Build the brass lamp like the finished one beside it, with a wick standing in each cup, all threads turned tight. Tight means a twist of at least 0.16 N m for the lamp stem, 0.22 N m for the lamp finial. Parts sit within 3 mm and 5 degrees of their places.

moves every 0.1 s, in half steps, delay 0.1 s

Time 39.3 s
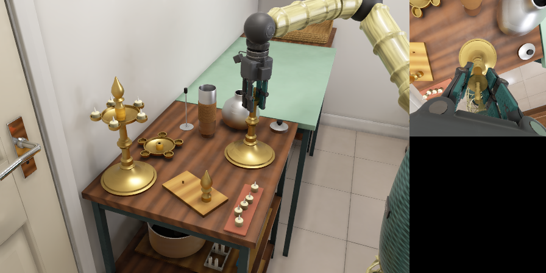C532 R536632508500600499588501547030e633574578

hold
R500500500500498500500
hold
R500500500500498500514
hold
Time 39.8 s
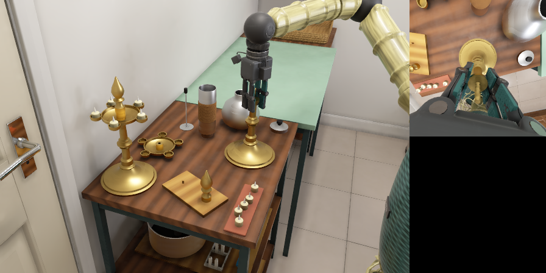C532 R536632508500600499582501557030e633575579

hold
hold
R499498498
R499492498
R499482498
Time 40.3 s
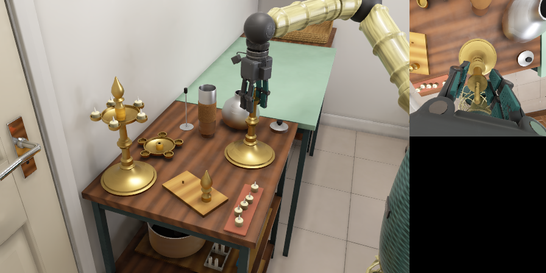C532 R536632508500600499581501558044e633575579

R500464500500498500500
R497450504500494500500
R483450515500486500500
R465464528500478500500
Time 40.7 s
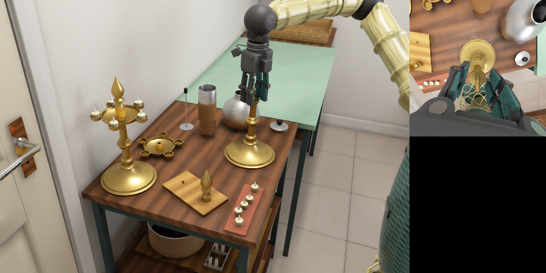C532 R536625508500600499580501560044e634572578

R441490534500472500500
R421510530500466500500
R406526513502458499500
R402536495503454501500e415518477
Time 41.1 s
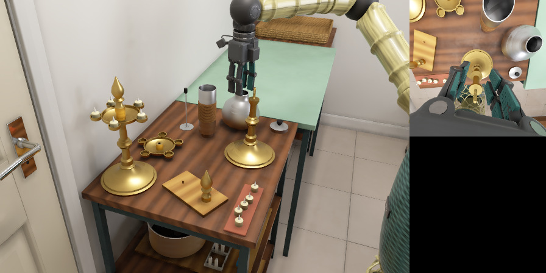C532 R524621515500600499566501575044e627573576

R401542484501450502500
R401550484501446502500
R404554485501446502500
R408558485501446502500
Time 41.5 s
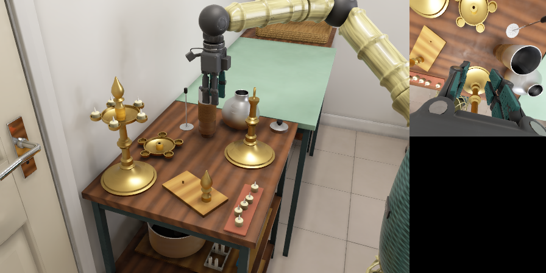C532 R503630514501600499534500594044e608577570

R412562492499446503500
R412566498499448503500
R414568502501450502500
R416570506501452502500
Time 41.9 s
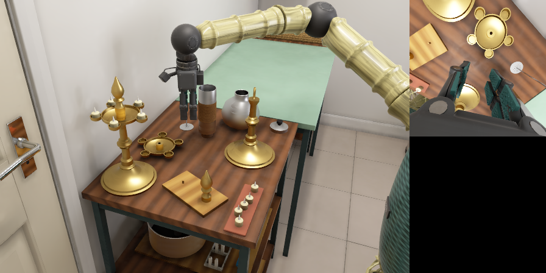C532 R483643512501600499495501600044e591585563

R419574508501456502500
R426574512501460502500
R442566509499468503500
R461552506501478502500
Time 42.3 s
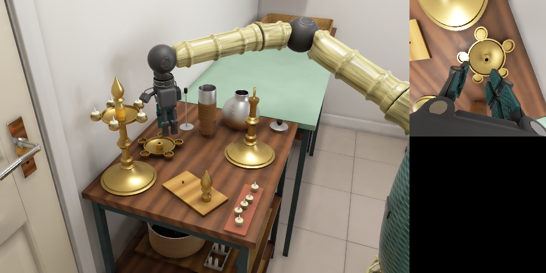C532 R465658514501600500462501593044e577595556

R479532503
R494518501
R500506500499500503500
R502504499
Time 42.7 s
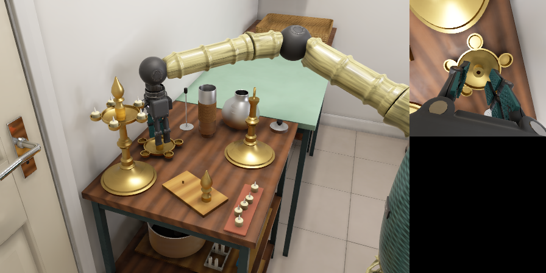C532 R460666515501600500454500589044e572600554

hold
hold
hold
R497510499500500500497
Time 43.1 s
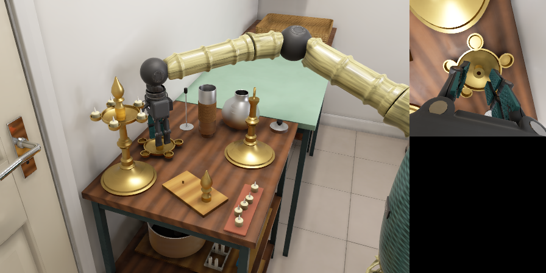C532 R460667515500600500453500588044e573600554

R496520497
R496528497
R497526499
R497518499
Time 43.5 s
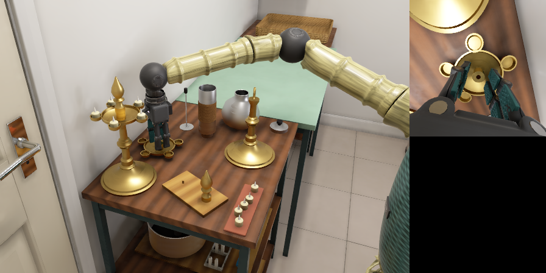C532 R459671515500600500453501588041e572602554

R500508500
R502502499503500501500
Re499508503
R499498498
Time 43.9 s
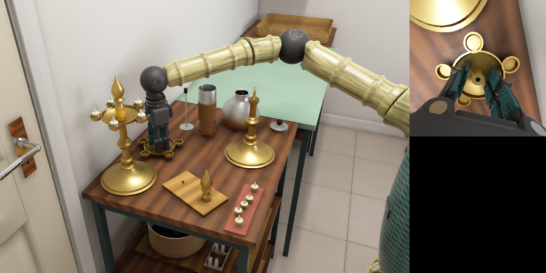C532 R459673515500600501453499588041e572603554

hold
hold
hold
R500500500500500500472
hold
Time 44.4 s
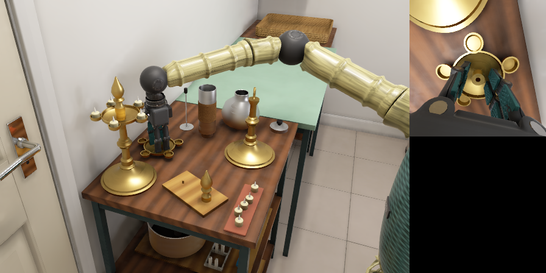C532 R459673515500600501453499589041e571604555

hold
hold
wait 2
R501496497
R501490497
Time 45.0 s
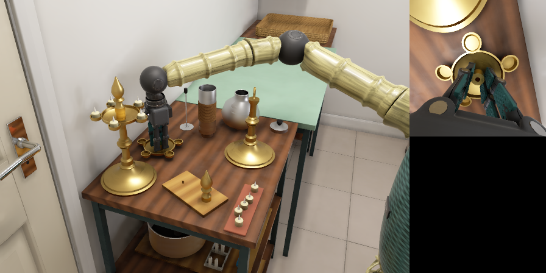C532 R459673515500600501454499589023e572604555

R505474497
R515452495
R532432489
R552416483
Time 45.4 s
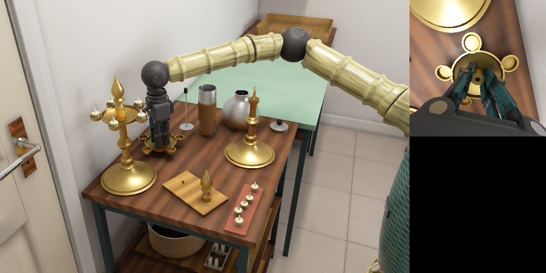C532 R461667514500600501453499589023e573602555

R564410480
R570408479
R570410479
R568410480
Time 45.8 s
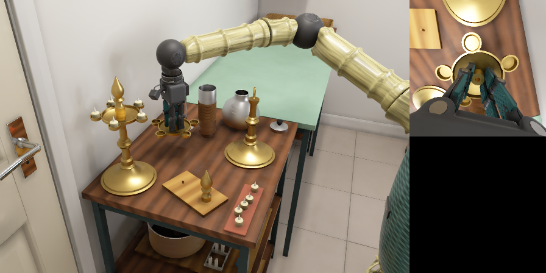C532 R475649510499600501453499588023e583592560

R567410483
R568410484
R569408486
R573410489499500498500
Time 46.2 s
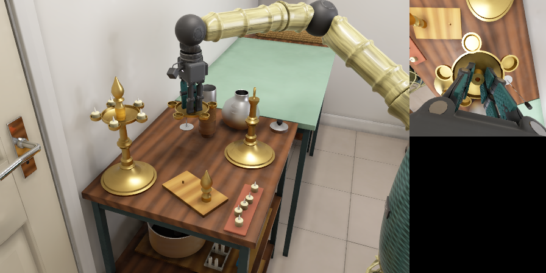C532 R490630507499600501453499588023e593582564

R574416492
R581420496e557478521
R589430499
R597442502
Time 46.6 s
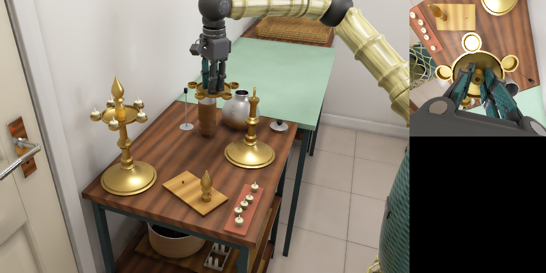C532 R507613506499600501453499588023e605575568

R600458504
R604470507
R589486510
R566498508
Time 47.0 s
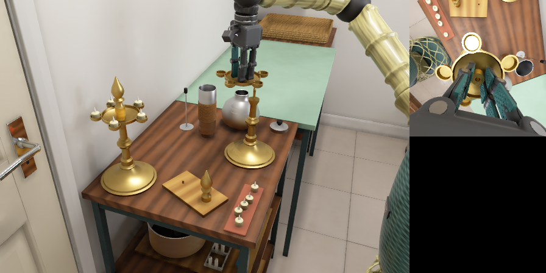C532 R529606507499600501453499588023e622574574

R540506505499500498500
R516506501
R504506498
R499504498
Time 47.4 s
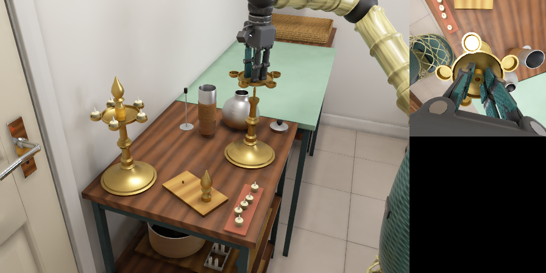C532 R536607508500600500453500588023e630575578

hold
R502498499
hold
hold
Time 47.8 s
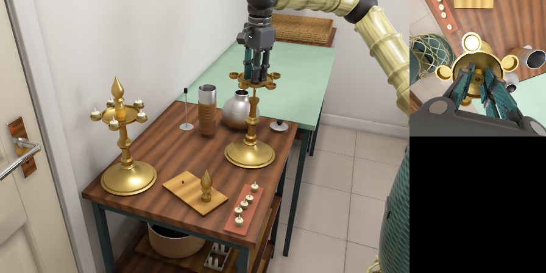C532 R536608508500600500453500588023e630576578

R499496498
R499498498
R499502498
R501506497
R501508497e495510504
R502508499
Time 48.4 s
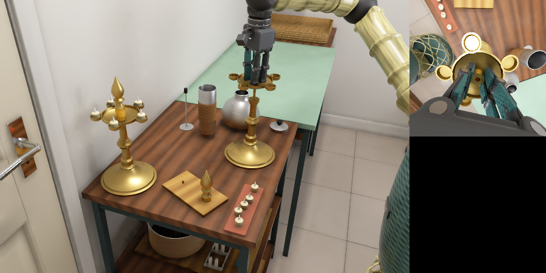C532 R536610508500600500453500588023e629576578

R500508500
R499508498
R499506498
R500506500
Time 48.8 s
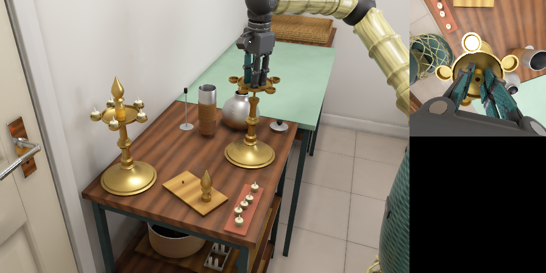C532 R536612508500600500453500588023e629578579

R500508500
R500510500
R499508498
R499508498
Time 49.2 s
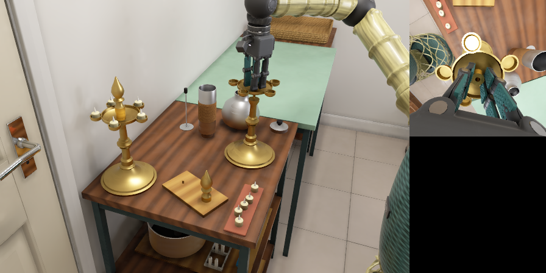C532 R536614508500600500453500588023e629579580

R500508500
R500508500
R500508500
R499508498
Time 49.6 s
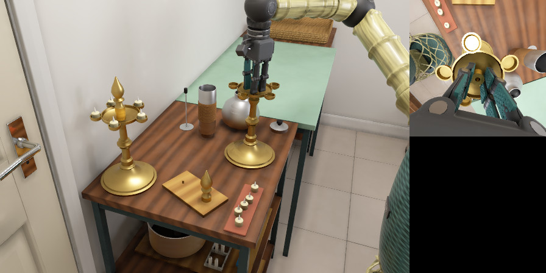C532 R536617508500600500453500588023e629580580

R499508498
R500508500
R500508500
R500508500
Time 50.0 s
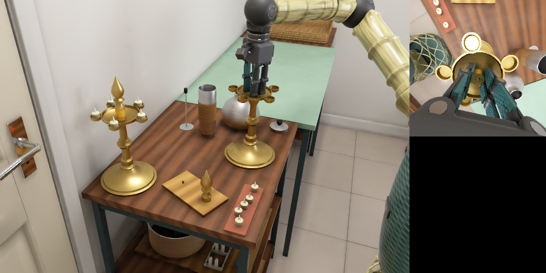C532 R536619508500600500453500588023e629580581

R500508500
R500506500
hold
hold
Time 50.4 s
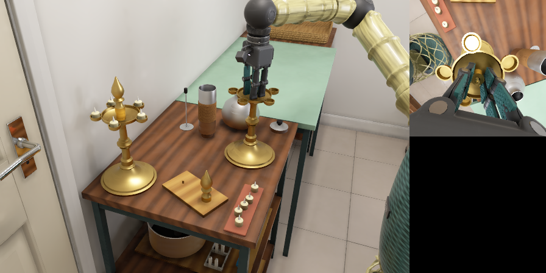C532 R536621508500600500453500588023e629581581

R500496500
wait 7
R500500500500500500521
R500502500
hold
R501502497
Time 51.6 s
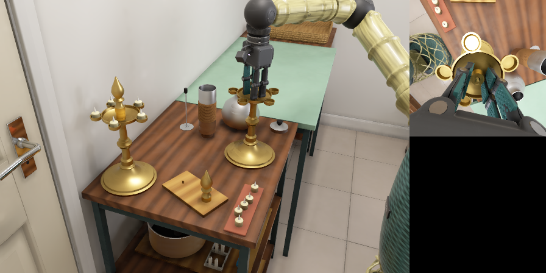C532 R536621508500600500453500588037e629581581

R501500497
R499494498
R499484498
R498468496500496500500
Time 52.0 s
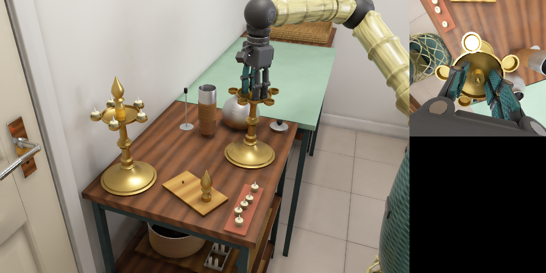C532 R536621508500600500453500588044e629581581

R493458490500490500500
R479460475500482500500
R465470457500474500500
R449488438500462500500
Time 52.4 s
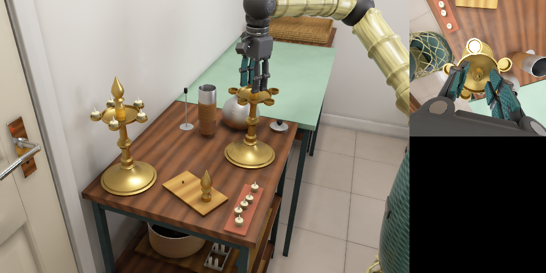C532 R534614506500600500447500585044e627577578

R441506424500454500500e415492459
R436520420500448500500e408502458
R438528419500444500500
R442534419500442500500
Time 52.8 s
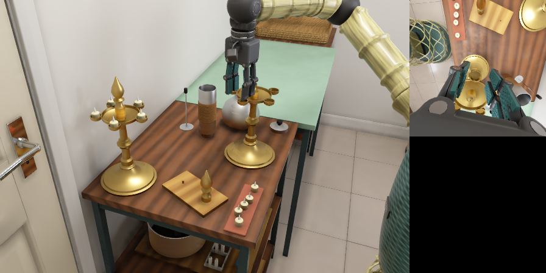C532 R522614491500600500422500563044e609575570

R446542422498440501500
R450548422498440501500
R455550422498442501500
R459556420499442503500
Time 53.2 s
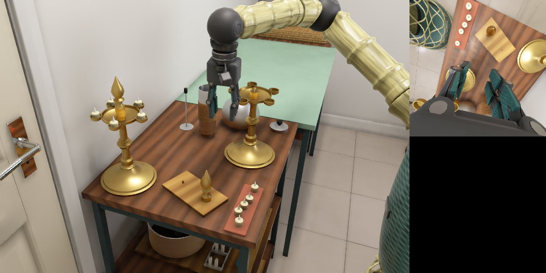C532 R510622474501600500403501523044e591578560

R464560422498446501500e431538458
R470564426500450500500e435540458
R477564431500456500500e443536461
R486554444498468501500
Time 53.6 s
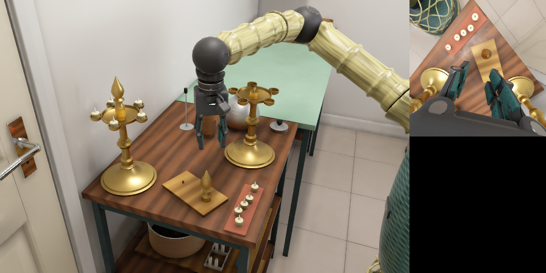C532 R502635457501600500402501482044e576585550

R491542464499480503500
R497528484499490503500
R500512496
R501504502
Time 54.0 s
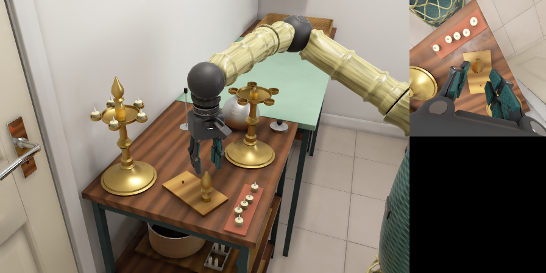C532 R499645448500600500406500465044e569590545

R501504502
hold
hold
hold
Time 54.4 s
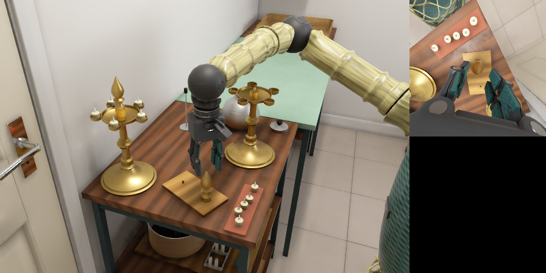C532 R499646449500600500406500465044e569590546

hold
hold
R500500500
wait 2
R500514500500500500506
R500532500
R502556499
R502570499
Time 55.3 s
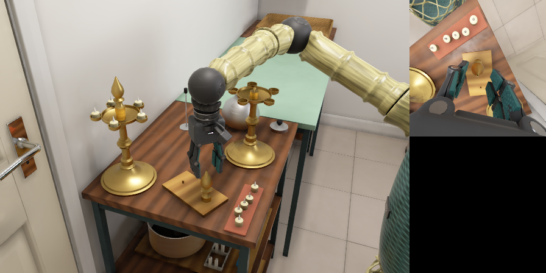C532 R499649449500600500406500465050e569592546

R502564499
R502548499
R502528499500500500500
R500512500
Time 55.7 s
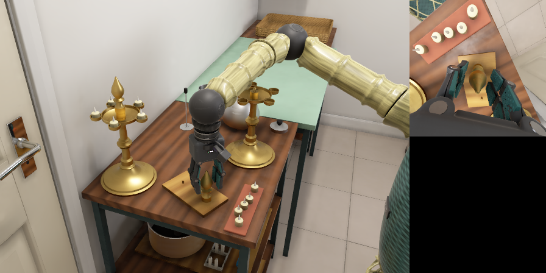C532 R499662449500600500406500465050e567597547

R500504500
hold
hold
R499500498500500500470
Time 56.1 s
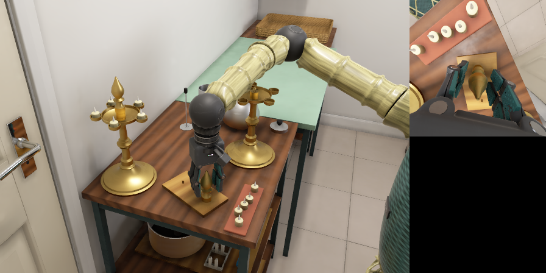C532 R499664449500600500406500465050e567598547

hold
hold
hold
R502498499
R502492499
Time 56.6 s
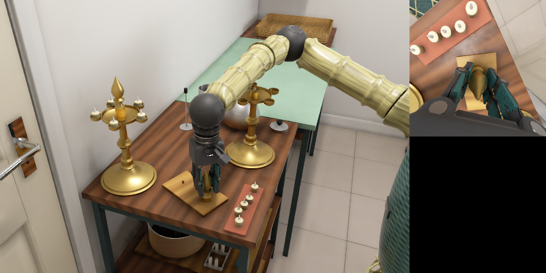C532 R499664449500600500406500465030e567598547

R500482500e500498500
R501458502500496500500e504490500
R503436505500488500500
R513414522500474500500
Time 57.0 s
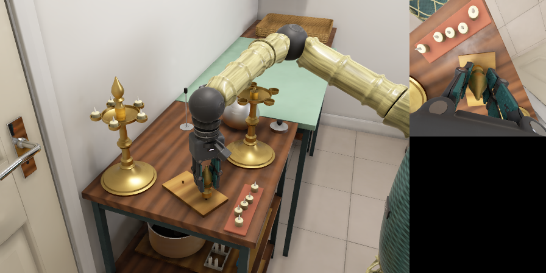C532 R500658449500600500407500463030e567597547

R525406541500460500500
R533406557500450500500
R537410562499444498500
R540412563501440497500
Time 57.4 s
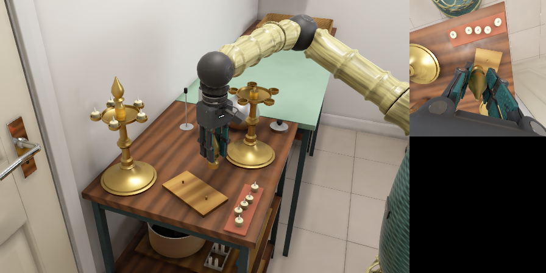C532 R505639459499600500423499436030e576591553

R540412563502436499500e547496541
R540412563500434500500e548494539
R540414567501434497500e565462533
R543416570501434497500e580438527
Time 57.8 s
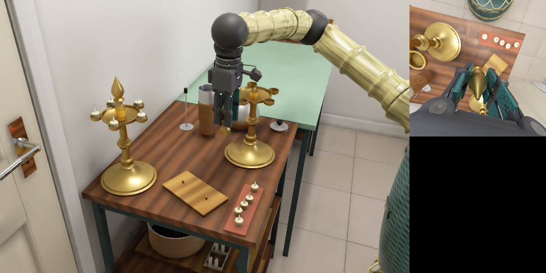C532 R513623471499600500456499410030e586589562

R548422570500434500500e587440528
R550434578500436500500e586464534
R551446586500440500500e576496541
R553460590500446500500
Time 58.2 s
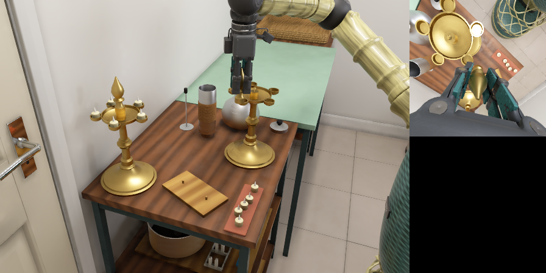C532 R524605489500600500509500400030e605579569

R552472588501452497500
R542488573501464497500
R529502550502478499500
R514508524502488499500
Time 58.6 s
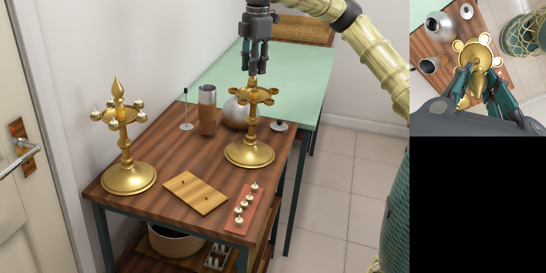C532 R535601506500600499540500408030e619584579

R505508506
R499506498
R499504498
hold
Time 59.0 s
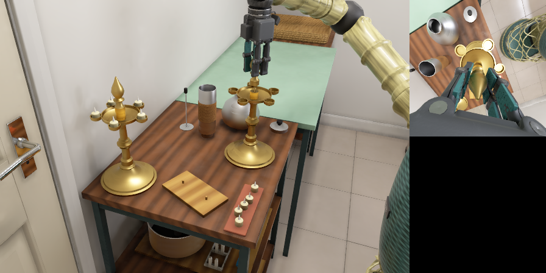C532 R536603508500600500543500410030e621586581

hold
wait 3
R502502499
R502504499
R502506499
